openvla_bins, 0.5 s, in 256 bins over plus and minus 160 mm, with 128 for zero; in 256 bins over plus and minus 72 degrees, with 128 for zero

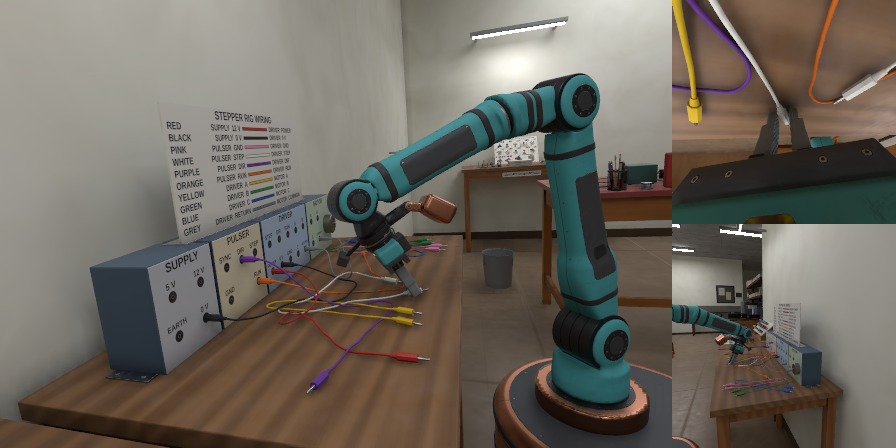R 158 132 834, 57 79 21, -13 -17 98, 16. Camera 310, -9 -98 -18

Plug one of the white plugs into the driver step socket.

127 128 125 129 169 116 37
